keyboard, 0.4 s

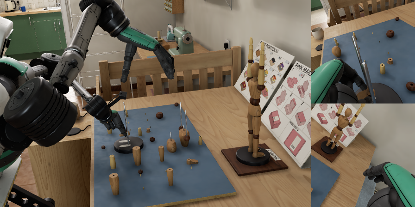R -42 257 875, 0 100 -1, 99 0 16, 96, tips 15 -12 123, 21 106 124, 4 106 125, -13 107 122, -28 104 102. L -170 609 1284, 41 91 9, 18 2 -98, 4, tips 16 -33 124, 16 -60 125, 7 -45 63, -10 -43 56, -22 -42 51. Base. Camera 679, -3 36 93, 100 7 0

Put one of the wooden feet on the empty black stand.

L> f20 x4
